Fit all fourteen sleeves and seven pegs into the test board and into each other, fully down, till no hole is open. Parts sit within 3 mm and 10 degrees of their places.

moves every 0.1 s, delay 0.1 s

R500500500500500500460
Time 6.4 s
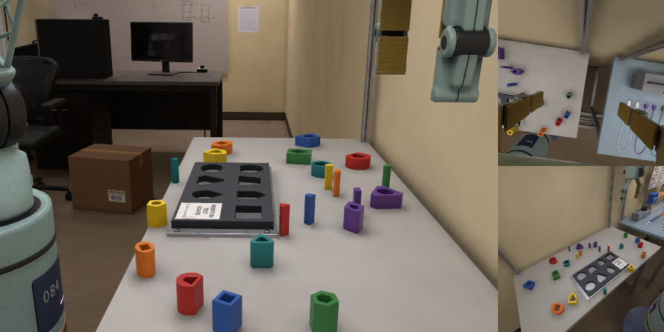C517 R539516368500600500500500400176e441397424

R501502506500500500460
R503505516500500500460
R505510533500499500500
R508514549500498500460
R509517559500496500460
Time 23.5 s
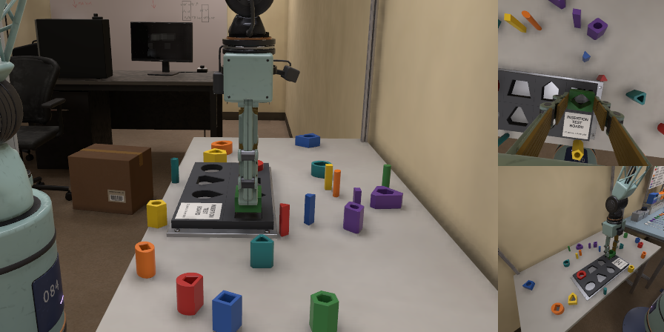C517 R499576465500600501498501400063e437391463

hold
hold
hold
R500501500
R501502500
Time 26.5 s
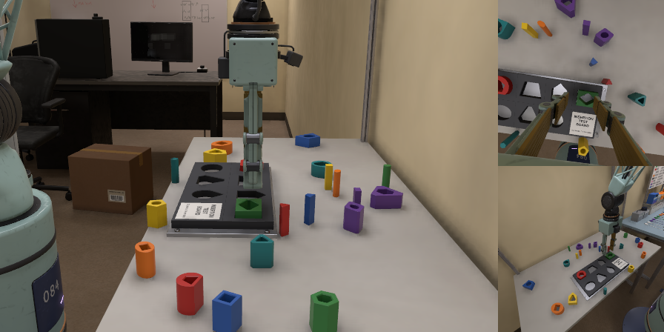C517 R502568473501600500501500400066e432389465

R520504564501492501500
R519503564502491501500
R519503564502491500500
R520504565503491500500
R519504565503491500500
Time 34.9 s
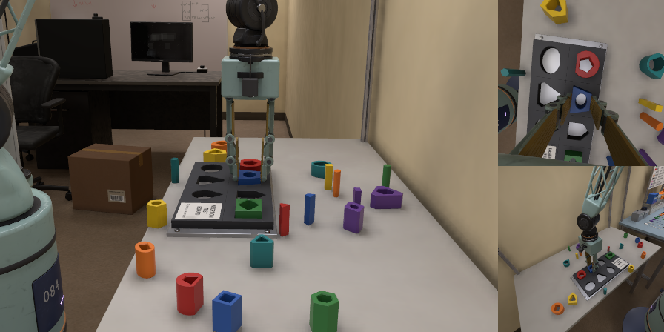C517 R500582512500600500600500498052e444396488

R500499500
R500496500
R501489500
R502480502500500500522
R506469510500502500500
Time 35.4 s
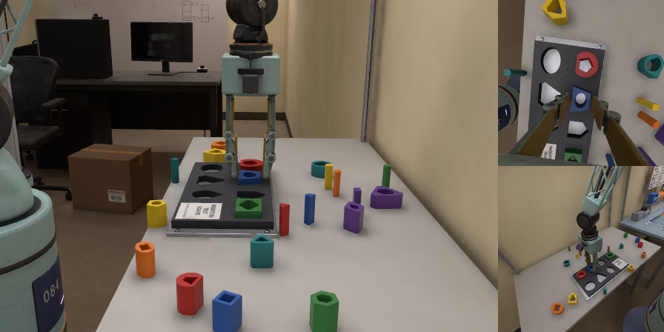C517 R500579512500600500600500498055e442396487

R513464522500505500500
R523473537500512500500
R531488548500519501500
R535501554500523501500
R535504554501525500500
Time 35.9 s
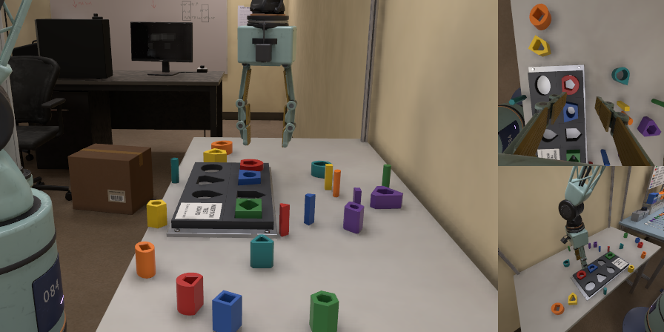C517 R511566529500600499597500477077e438394491

R534505554501526499500
R535506555502526499500
R534506555502526499500
R535506554502526499500
R534506555502526498500
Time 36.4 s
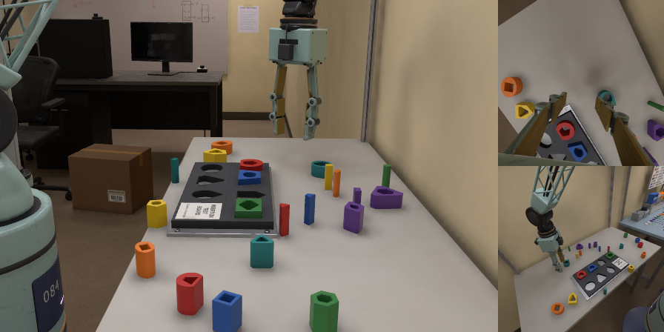C517 R529568557499600498575500434077e453406508

R535507554502526498500
R534507554502526498500
R535507555502526498500
R534506555502525498500
R534506553502524498500
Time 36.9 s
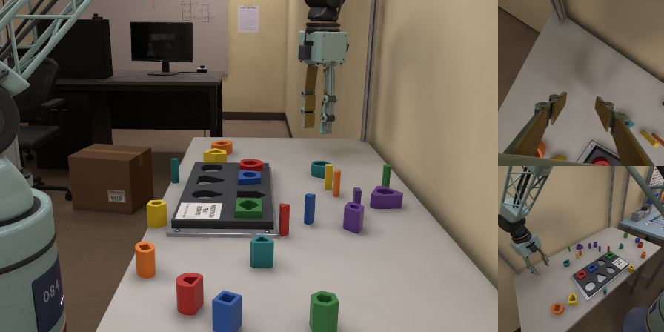C517 R548571586499600498536499407077e467423526

R532507549502520498500
R527508543502515498500
R522510535502509498500
R517511527503505498500
R511512516
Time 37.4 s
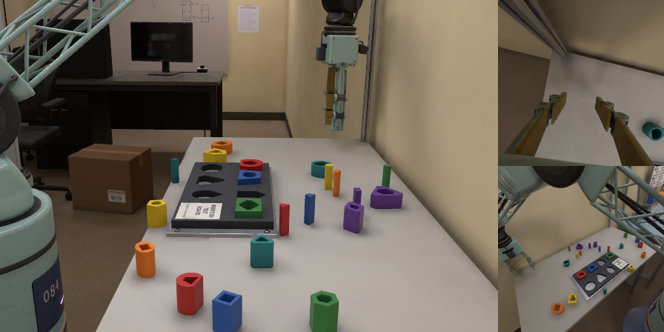C517 R562574608498600498508498400077e478442541

R505510508
R501507503
R500503501501500499500
hold
hold
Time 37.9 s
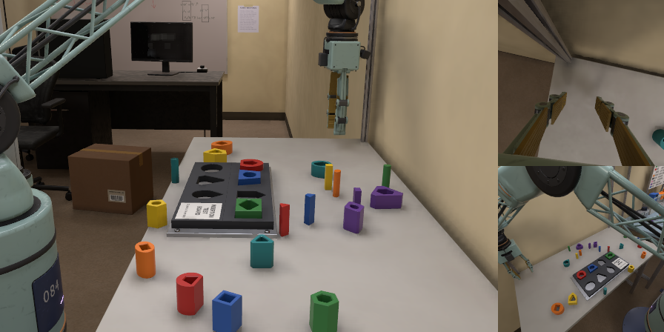C517 R564577611500600500507500400076e480447543

hold
B500496500
B500489500
B500480500
B500472500
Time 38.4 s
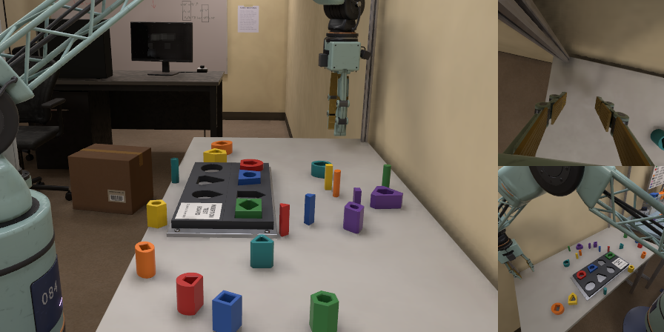C517 R564578609500600500507500400077e480447541

B500465500
B499459501
B499453501
B500447501
B500442500
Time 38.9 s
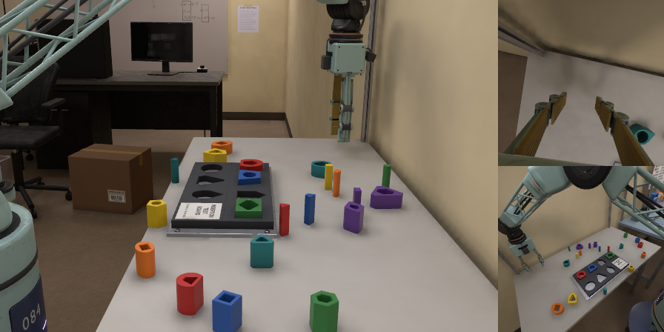C517 R564578588500600500507500400077e479447522

B499438500
B499436501
B500434501
B500432501
B499432500
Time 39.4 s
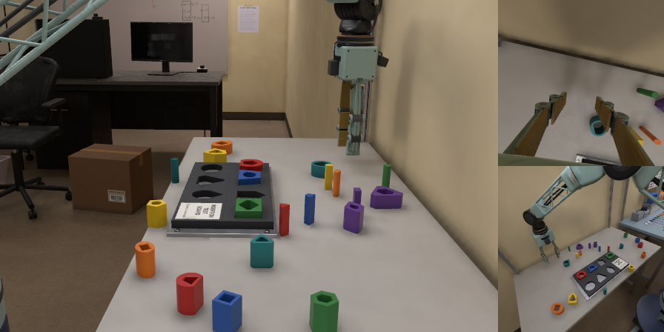C517 R563578554500600500507500400077e479446489

B499433500
B499436500
B499438501
B499442501
B500446501
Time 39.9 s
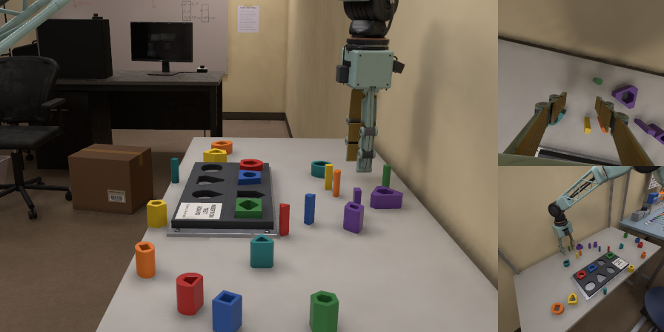C517 R562578519500600500507500400076e478446454

B500452500
B499458500
B499465500
B500472501
B500480500
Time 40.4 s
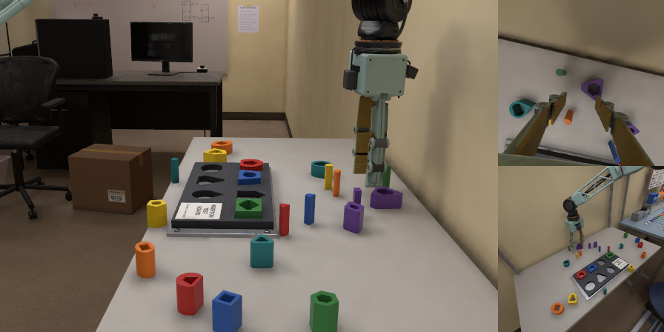C517 R562577496500600501507501400077e478446429

B499488500
hold
hold
hold
hold
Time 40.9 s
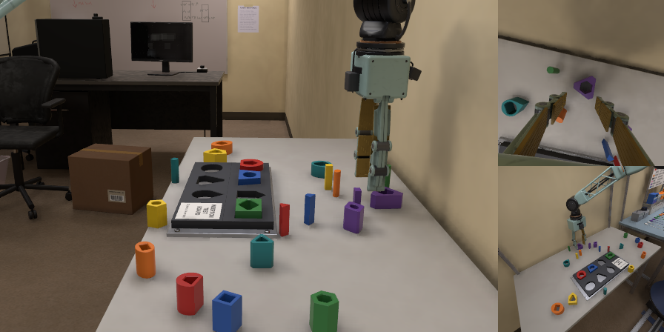C517 R561578492500600500508500400076e477446423

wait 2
R500500499
R502500497 B500500502
R504500495500501500500 B500500503
R505500494 B500500505
R507500491500501500500 B500500507
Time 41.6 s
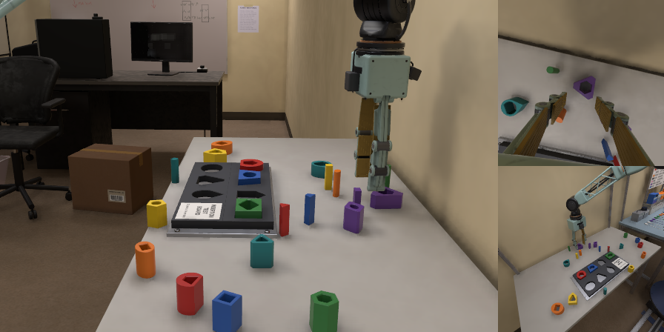C517 R561578492500600500507500400076e477446423

R509500489500502500500 B500500509
R511500486500502500500 B500500510
R512500484500502500500 B500500511
R513500483500503500500 B500500512
R515500481500503500500 B500500514
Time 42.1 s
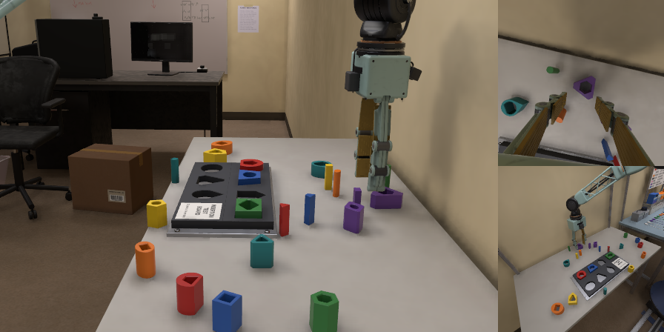C517 R561578492500600500508500400077e478446423

R517500479500503500500 B500500516
R517500477500503500500 B500500517
R519500475499504499500 B500500518
R520500474499504499500 B501500519
R521500474500504500500 B501500520
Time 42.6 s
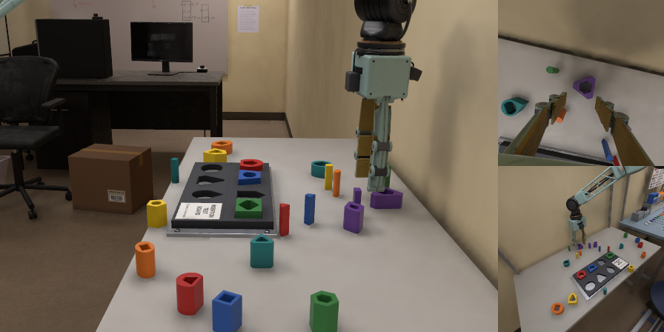C517 R561578492500600500507500400077e478446423

R523500471500504500500 B499500521
R522499470500504500500 B499500522
R523499469500505500500 B501500523
R525501468499505500500 B501500523
R525500468499504500500 B500500524
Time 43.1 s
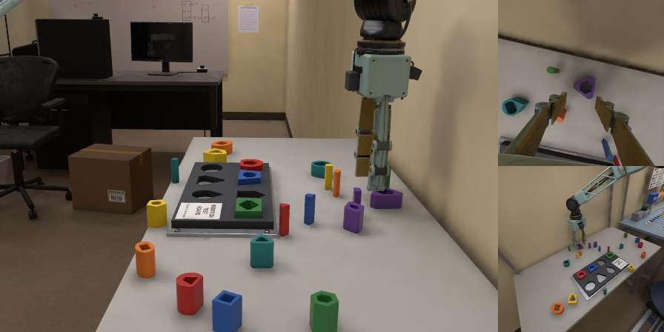C517 R562577492500600501507501400077e478446423

R525500468500504499500 B499500525
R525500467500505499500 B500500525
R525500466500505499500 B501500525
R526501466499505500500 B500500524
R525500467499505500500 B499500524
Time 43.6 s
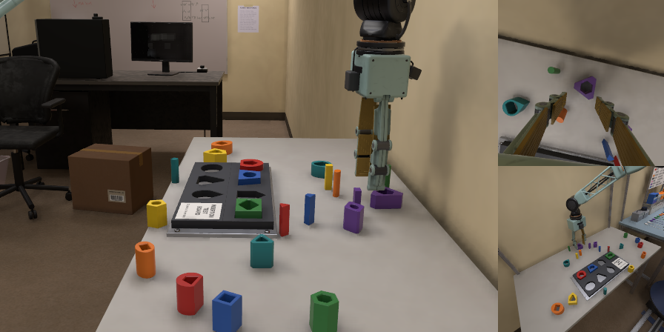C517 R562578492500600501508501400077e477445424

R526500467500505500500 B500500525
R525500467500505500500 B500500525
R525500467499505499500 B500500524
R523499468499505499500 B500500524
R525500469500505500500 B500500523
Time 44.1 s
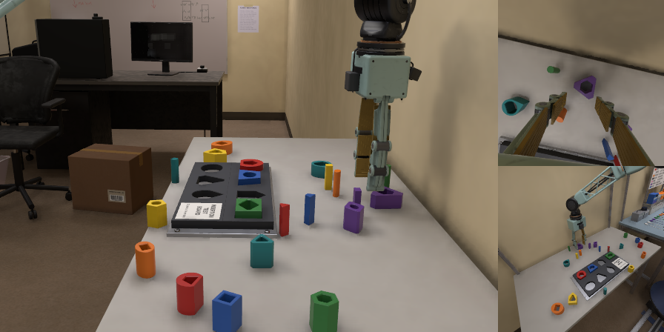C517 R561577493500600500508500400077e477445424

R523500471500504500500 B500500522
R523501471500504500500 B500500521
R520500472500504499500 B500500521
R520500473499504499500 B500500520
R519500475499504500500 B500500519
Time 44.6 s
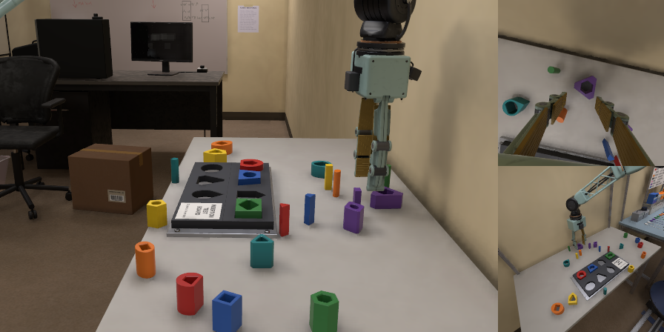C517 R561578493500600501508501400077e477445425

R519500477500503500500 B500500517
R517500479500503500500 B500500516
R515499480500503500500 B500500515
R514501483499503500500 B500500514
R513500483 B500500512
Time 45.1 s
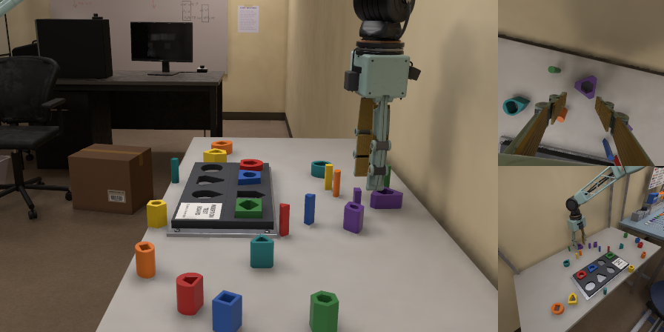C517 R561578493499600501508501400076e477445425

R511500486500502499500 B500500510
R509500488 B500500509
R507499490500502500500 B500500508
R506501493 B500500506
R504500495 B500500504
